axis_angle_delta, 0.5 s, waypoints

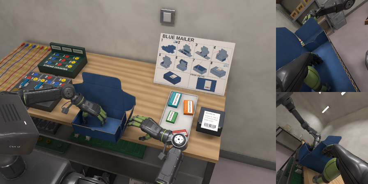R 474 -211 927, 18 75 -63, 14 62 77, 79, tips 15 0 124, 21 92 125, 4 94 125, -12 94 121, -28 96 107. L 511 27 867, 1 -1 -100, -14 99 -2, 73, tips 15 -1 124, 21 -88 126, 4 -90 125, -12 -91 121, -28 -93 108. Base. Camera -247 -487 1868, 70 25 -67, 31 -95 -3

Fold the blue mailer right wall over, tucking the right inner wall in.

right position: 0.8 6.1 1.3; rotation: -0.92 0.17 0.36 3.6; gripper: 7.9; thumb: 0.0 0.0 0.0; index: -0.1 0.3 0.0; middle: 0.0 0.0 0.1; ring: 0.0 0.0 0.0; little: 0.0 0.0 0.0
left position: -0.1 0.2 -1.4; rotation: -0.93 0.32 -0.17 0.9; gripper: 5.8; thumb: 0.0 -0.6 0.1; index: 0.0 0.0 0.0; middle: 0.0 0.1 0.0; little: 0.0 0.0 0.0
base: 0.0 0.0 0.0
